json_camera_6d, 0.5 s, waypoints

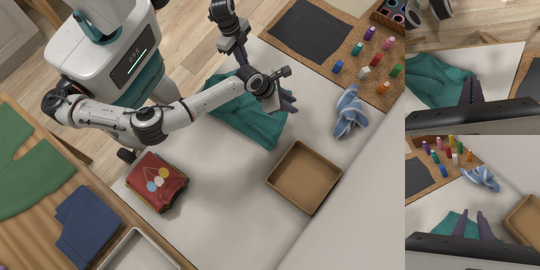R 301 -99 1078, 67 22 71, 6 94 -34, 28. L 156 -256 1187, 37 53 77, 61 -76 23, 3. Base. Camera 1065, -10 -35 -93
{"right": {"position": [0.301, -0.099, 1.078], "rotation": [0.743, -0.270, -0.612, 0.056, 0.937, -0.345], "gripper": 0.028}, "left": {"position": [0.156, -0.256, 1.187], "rotation": [-0.703, -0.383, 0.600, 0.608, -0.760, 0.228], "gripper": 0.003}, "base": [0.000, 0.000, 0.000]}

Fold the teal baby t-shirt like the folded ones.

{"right": {"position": [0.303, -0.105, 1.077], "rotation": [0.735, -0.145, -0.662, -0.113, 0.937, -0.331], "gripper": 0.040}, "left": {"position": [0.156, -0.256, 1.188], "rotation": [-0.702, -0.375, 0.606, 0.609, -0.758, 0.235], "gripper": 0.002}, "base": [0.000, 0.000, 0.000]}
